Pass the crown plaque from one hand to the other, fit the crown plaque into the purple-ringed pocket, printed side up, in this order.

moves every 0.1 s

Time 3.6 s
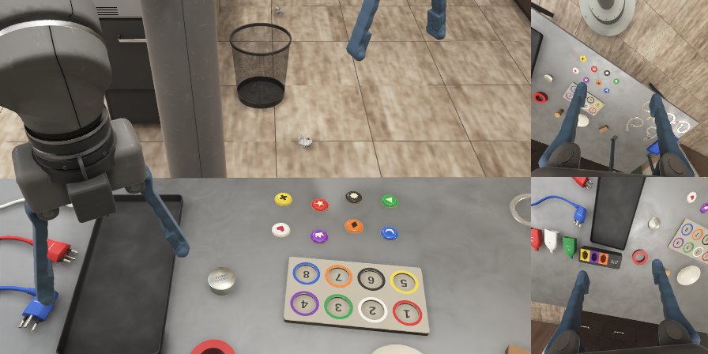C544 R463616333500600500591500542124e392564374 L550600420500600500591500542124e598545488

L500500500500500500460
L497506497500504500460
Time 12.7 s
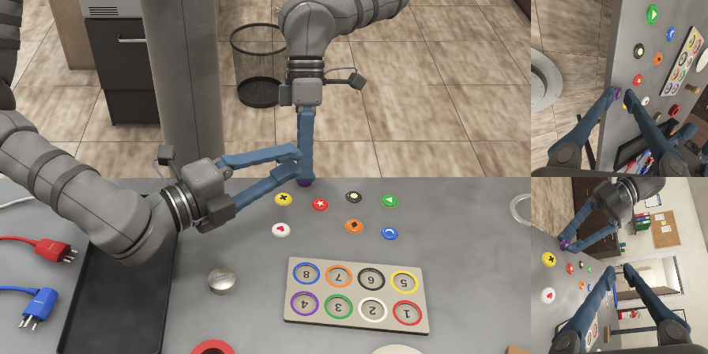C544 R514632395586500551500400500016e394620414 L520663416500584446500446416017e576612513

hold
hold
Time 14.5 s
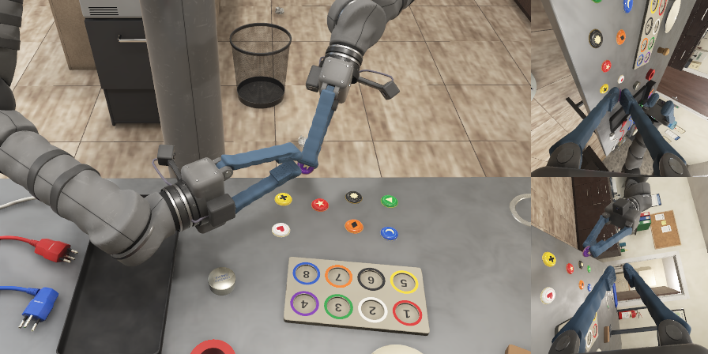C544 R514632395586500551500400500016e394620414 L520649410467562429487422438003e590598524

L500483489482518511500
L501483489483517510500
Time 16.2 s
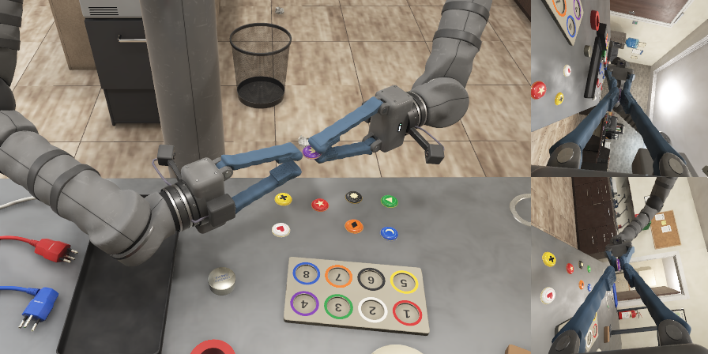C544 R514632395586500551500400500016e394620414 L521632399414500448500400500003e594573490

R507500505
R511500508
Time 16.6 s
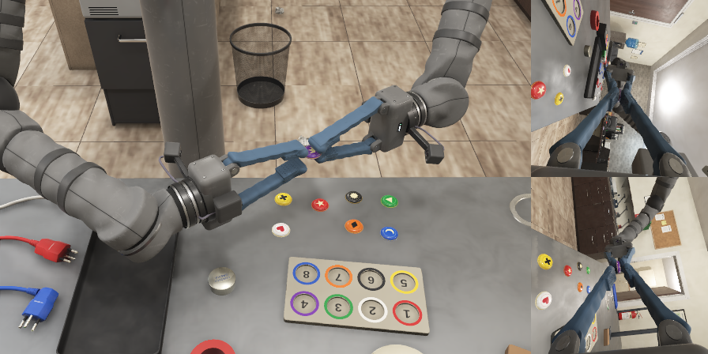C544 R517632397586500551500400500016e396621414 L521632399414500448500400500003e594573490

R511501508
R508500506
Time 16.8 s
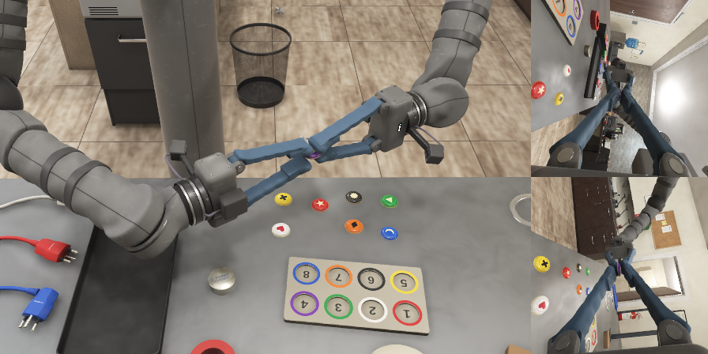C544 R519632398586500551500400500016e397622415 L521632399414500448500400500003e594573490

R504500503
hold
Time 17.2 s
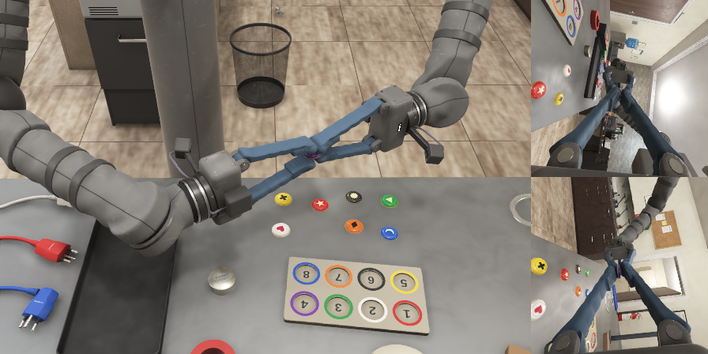C544 R520632399586500551500400500016e397622415 L521632399414500448500400500003e594573490

hold
hold
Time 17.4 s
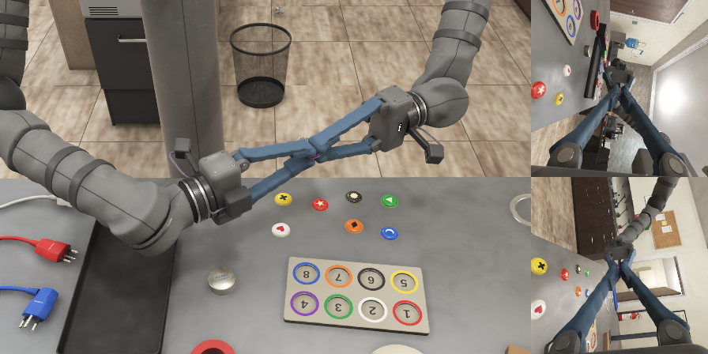C544 R520632399586500551500400500004e397622415 L521632399414500448500400500003e594573490

hold
hold
R500500500500500500497 L500500500500500500510
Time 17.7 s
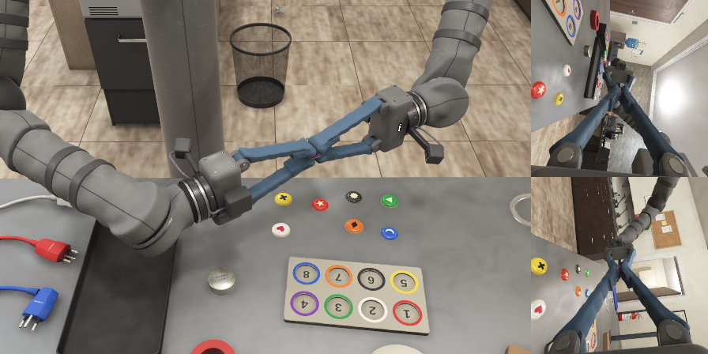C544 R520632399586500551500400500003e397622415 L521632399414500448500400500003e594573490

hold
hold
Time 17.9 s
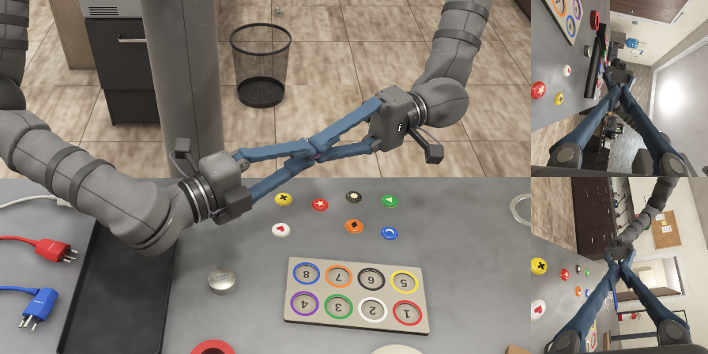C544 R520632399586500551500400500003e397622415 L521632399414500448500400500010e594573490

hold
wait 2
R497501497500500501500 L506500503
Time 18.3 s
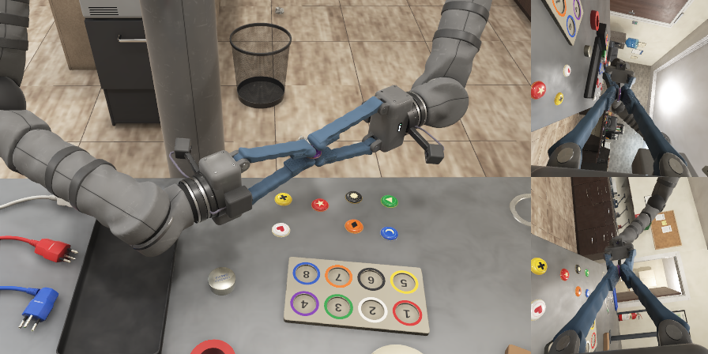C544 R520632399586500551500400500003e397622415 L521632399414500448500400500016e594573490

R491501492499501502500 L516500509
R489505484498502506500 L527500515500500500540
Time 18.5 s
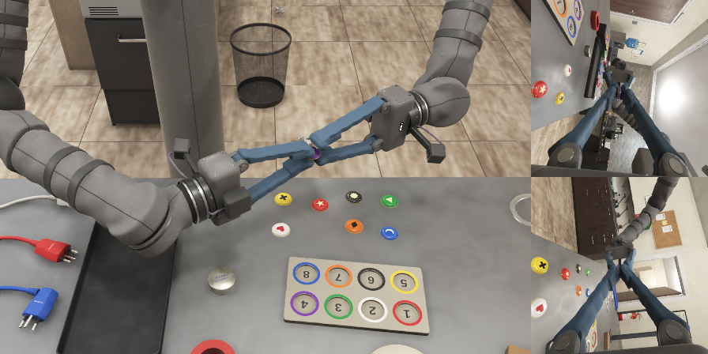C544 R519633398586501551501400500003e397622415 L522632400414500448500400500016e594573490

R492510476496504512500 L535500520500500500540e510492517
R497515469494506517500 L535500521500500500540e509492516
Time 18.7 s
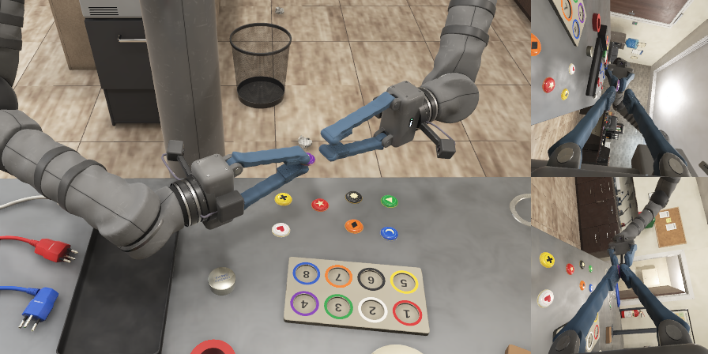C544 R517634395586505550505400502003e395620413 L527632403414500448500400500020e596572493

R500518465492508520500 L530500518500500500540
R501519463492509522500 L521501513
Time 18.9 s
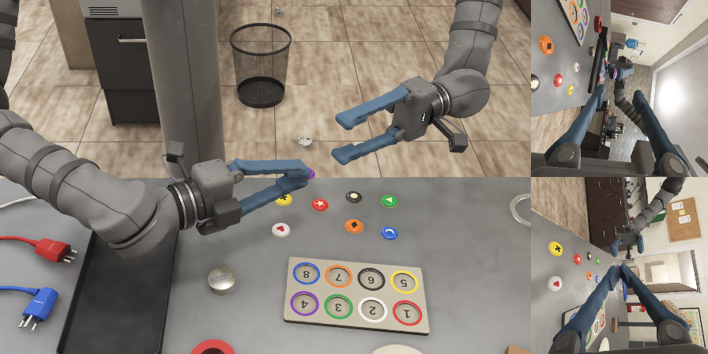C544 R517637390587517546516401505003e393617409 L533632406415500448500400499056e598571496

R501519463492509522500 L512500507
R501519463492509523500
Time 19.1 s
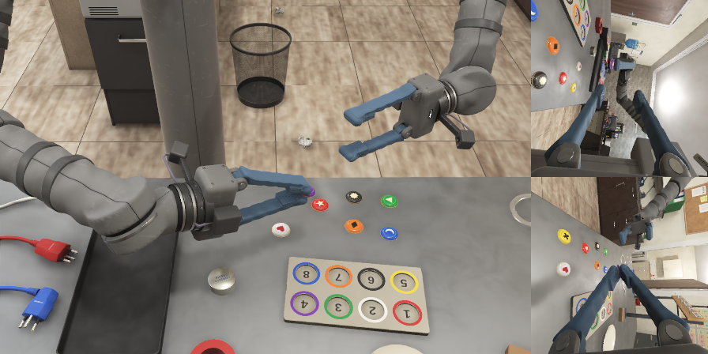C544 R517640384586529541528404508003e393614405 L535632408415500448500400500060e598570497

R500519463491509523500
R500519463491509523500
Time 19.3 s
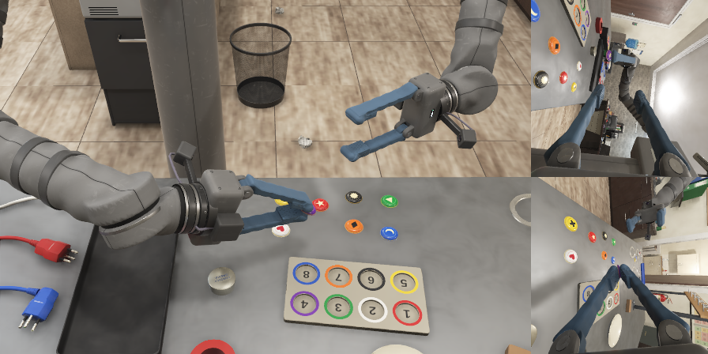C544 R517643378584542536540409511003e393610400 L536632408415500448500400500060e598570498

R500519463491509523500e511480477
R500518463492509523500
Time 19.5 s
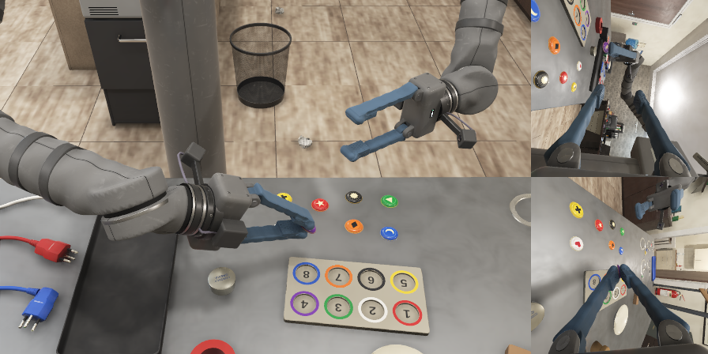C544 R518645374581551531549414513003e394606396 L536632408415500448500400500060e598570498

R500518463492509523500
R500518464492509522500
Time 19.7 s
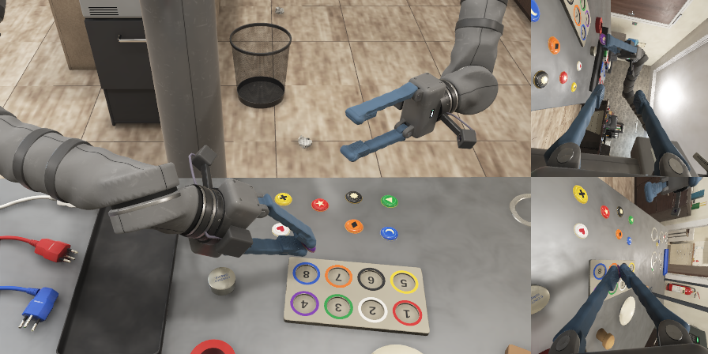C544 R518649367573564523563423513003e397603393 L536632408414500448500400500060e598570498

R499518465492509522500
R499516468492508520500
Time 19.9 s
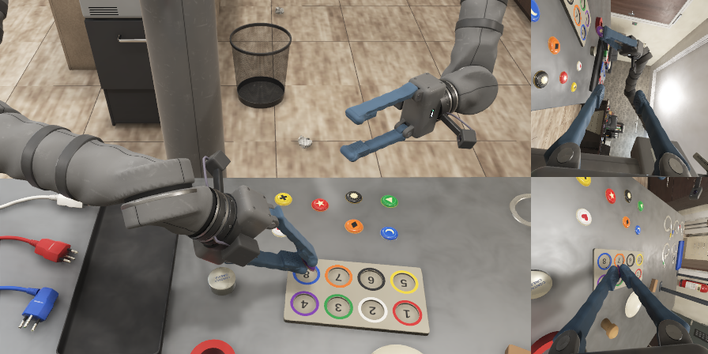C544 R517652361566573517572432513003e401601390 L536632408414500448500400500060e598570498

R499513473493507517500
R499509480495505512500
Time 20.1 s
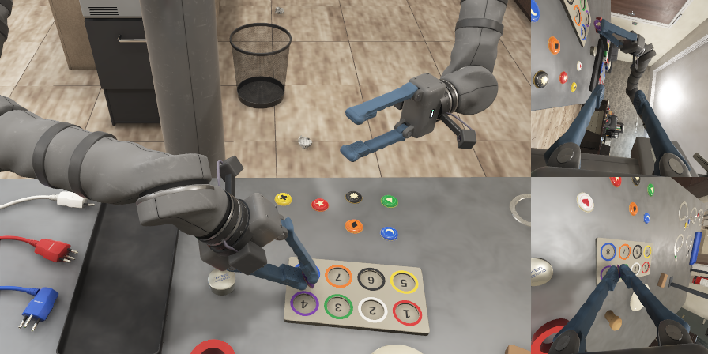C544 R517654356559580512579440513003e405598387 L536632408414500448500400500060e598570497

hold
hold
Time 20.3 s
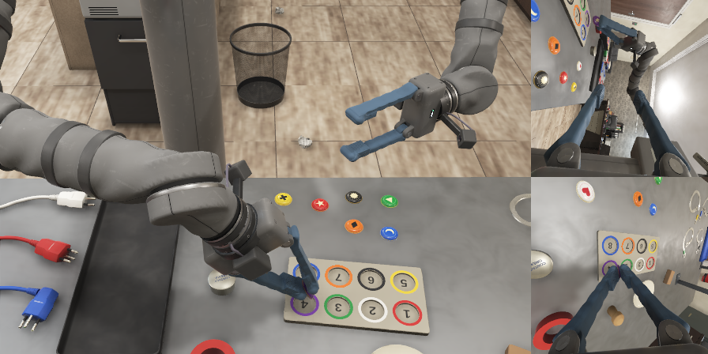C544 R517655354555583509582445512003e407597386 L536632408414500448500400500060e598570498

hold
hold
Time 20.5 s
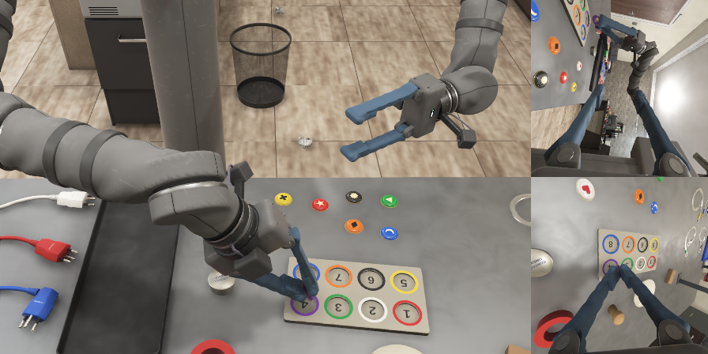C544 R517655353554584508583445512003e408597386 L536632408414500448500400500060e598570498

R501506500
R501512500
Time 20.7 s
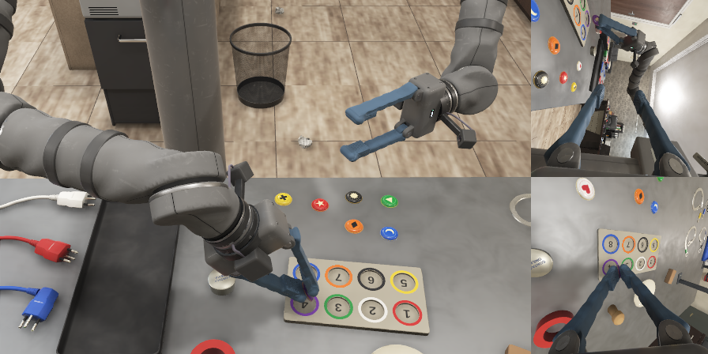C544 R517656353554584508583445512003e408597386 L536632408414500448500400500060e598570498

R501516500
R500514500500500500506
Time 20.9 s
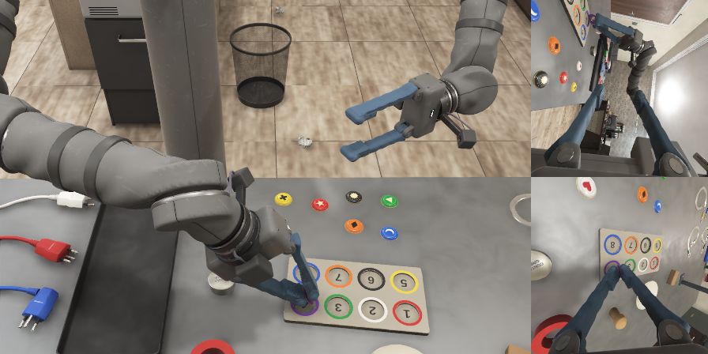C544 R517658353554584508583445512003e408598387 L536632408414500448500400500060e598570498

R500509499
hold
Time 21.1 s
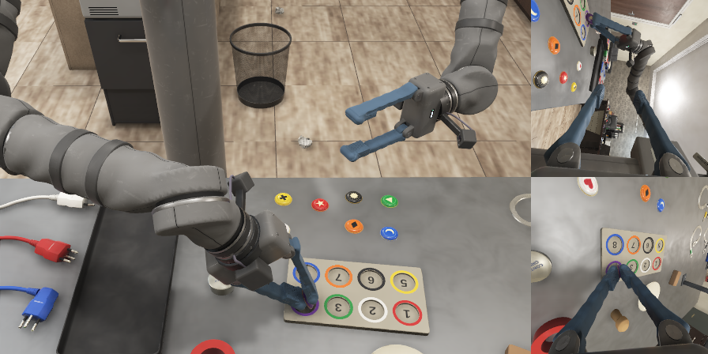C544 R517660353554584508583445512003e409599387 L536632408414500448500400500060e598570498

R500501500
hold
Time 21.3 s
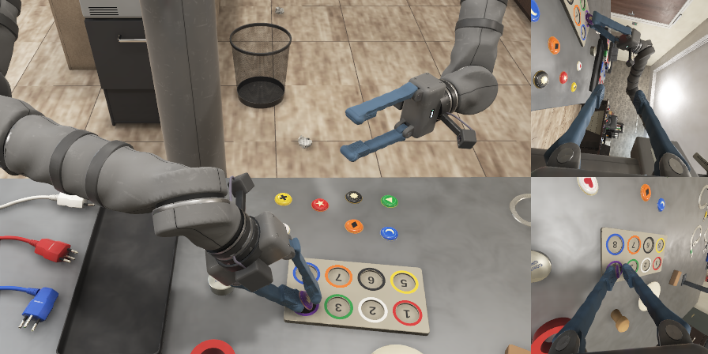C544 R517661353554584508583445512012e409599388 L536632408414500448500400500060e598570498

hold
R499500500
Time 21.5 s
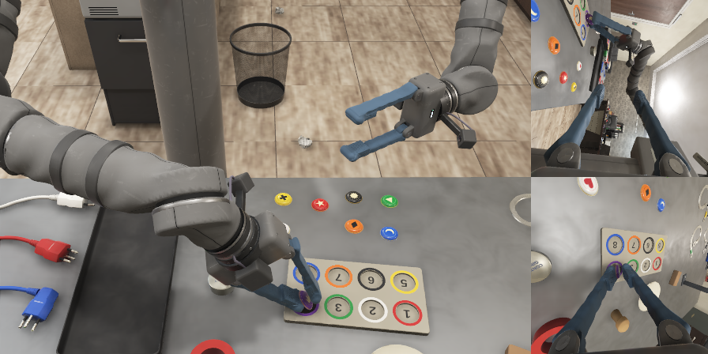C544 R517661353554584508583445512012e409599388 L536632408414500448500400500060e598570498

R496501499
R492502499
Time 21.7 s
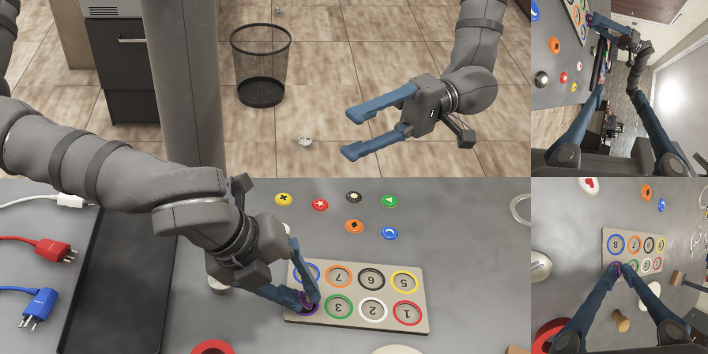C544 R517661353554584508583445512012e409599388 L536632408415500448500400500060e598570498

R489502498
R489502498
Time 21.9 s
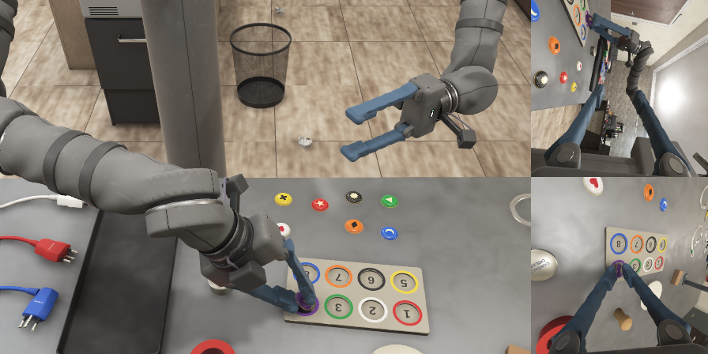C544 R515661353554584508583445512012e407599388 L536632408414500448500400500060e598570498

R494501499
R501501500
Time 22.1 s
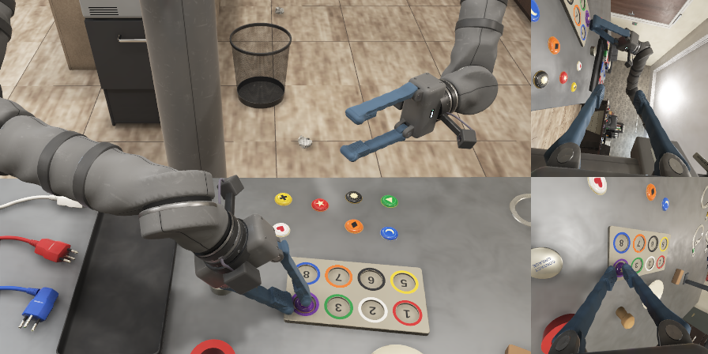C544 R514661353554584508583445512012e406599388 L536632408414500448500400500060e598570498

R507500501
R509500501
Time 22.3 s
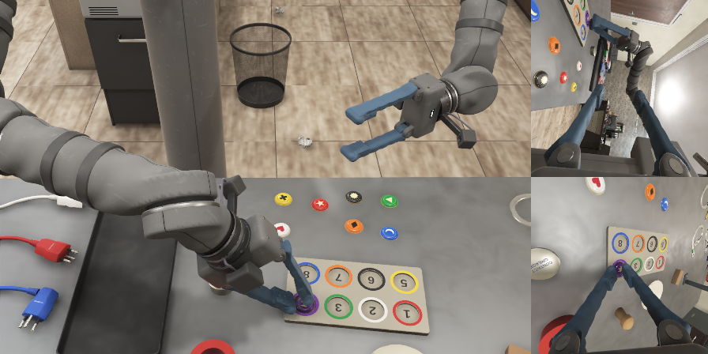C544 R515661353554584508583445512012e407599388 L536632408415500448500400500060e598570498

R507500501
hold
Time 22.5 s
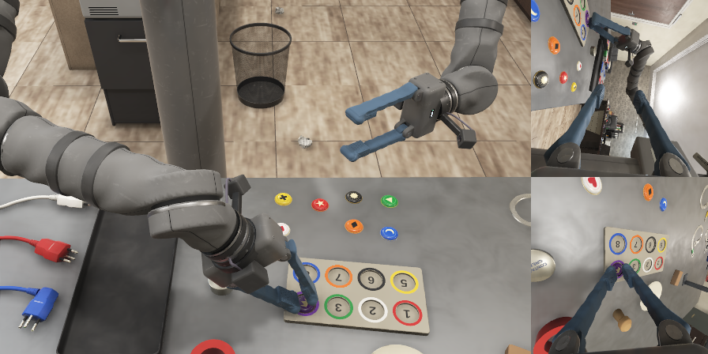C544 R516661353554584508583445512012e408599388 L536632408415500448500400500060e598570498

hold
hold
R499489500
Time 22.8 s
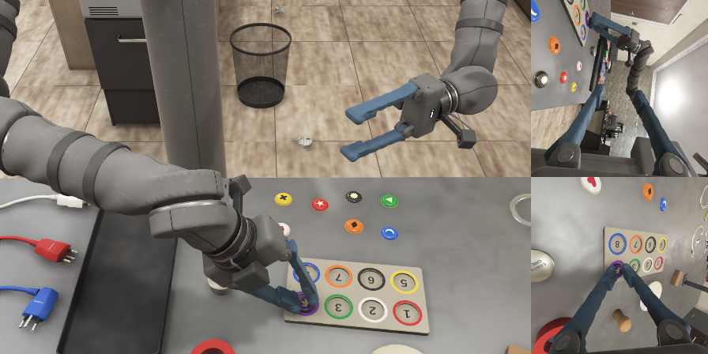C544 R516661353554584508583445512012e408599388 L536632408414500448500400500060e598570498

R496476500500500500540
R488459498499500500540
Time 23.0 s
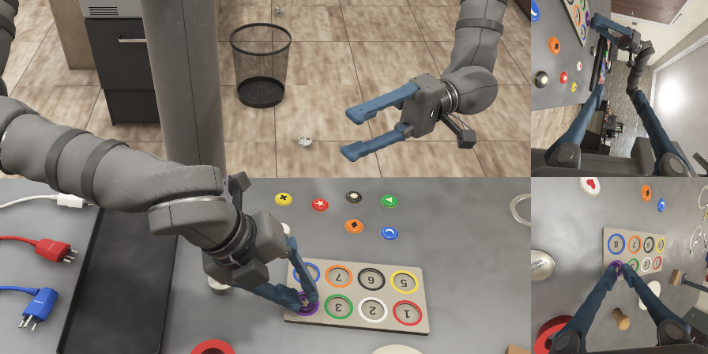C544 R516659353554584508583445512012e407598387 L536632408414500448500400500060e598570498

R480449497500500500540
R476445496500500500540
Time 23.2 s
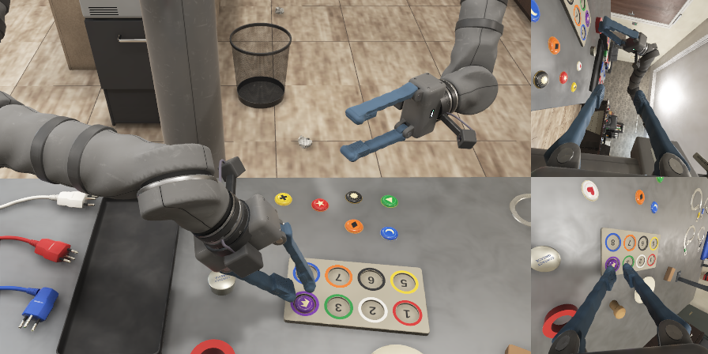C544 R514653353554584507583445512014e404595385 L536632408414500448500400500060e598570498

R475448497501499500537
R479457497
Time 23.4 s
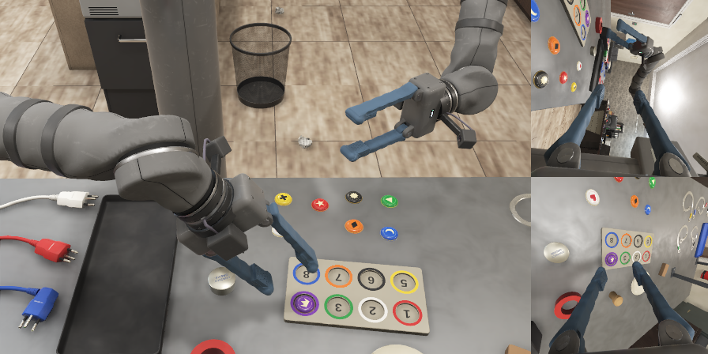C544 R509642352554584507583445512052e399591384 L536632408414500448500400500060e598570498

R484468498
R490480499
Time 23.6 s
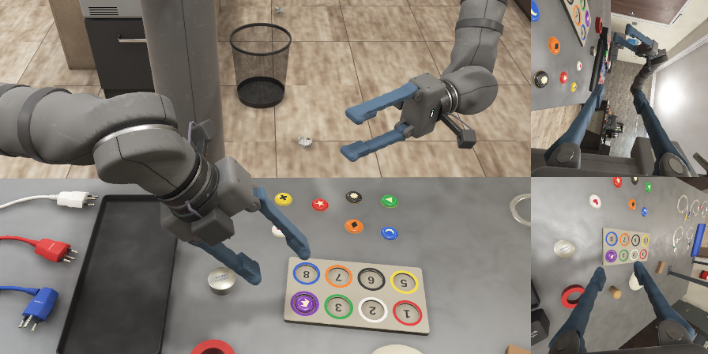C544 R507637352554584508583445512057e396588382 L536632408414500448500400500060e598570498

hold
hold
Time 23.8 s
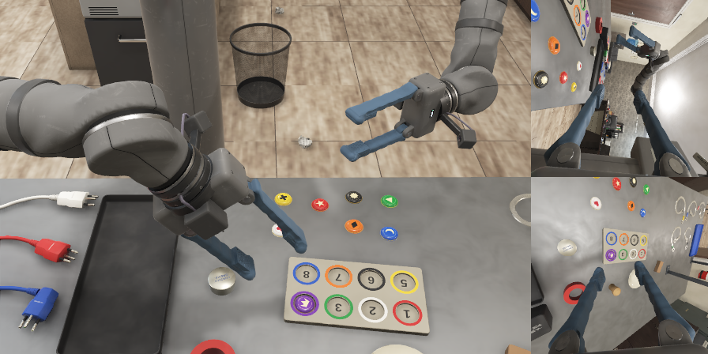C544 R505634352554584508583445512060e395586382 L536632408415500448500400500060e598570498

hold
hold
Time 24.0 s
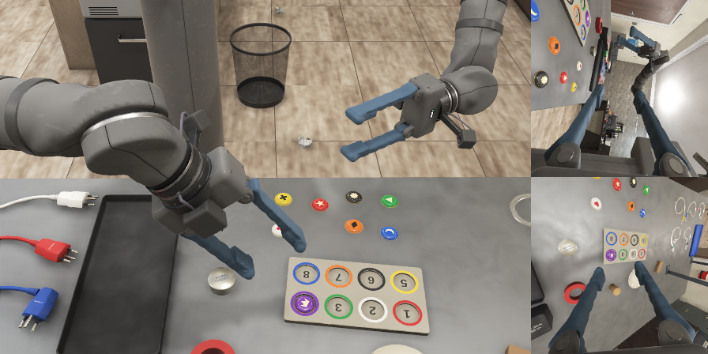C544 R505634352554584508583445512060e395586382 L536632408415500448500400500060e598570498

hold
hold
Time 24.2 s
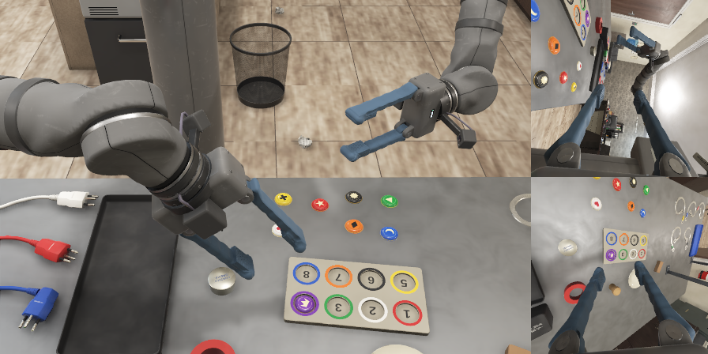C544 R505634351554584508583445512060e395586382 L536632408414500448500400500060e598570498

hold
hold
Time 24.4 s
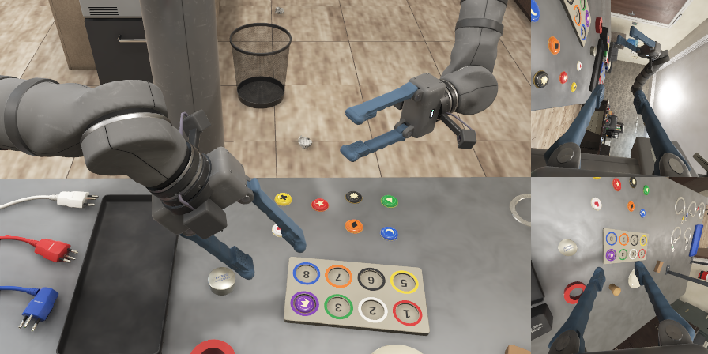C544 R505634351554584508583445512060e395586382 L536632408414500448500400500060e598570498

hold
hold
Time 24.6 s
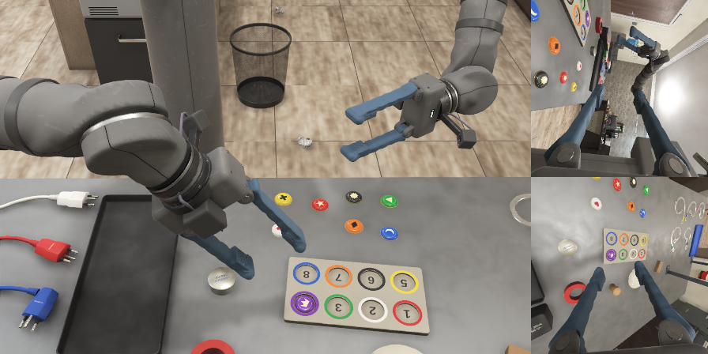C544 R505634351554584508583445512060e395586382 L536632408414500448500400500060e598570498

done
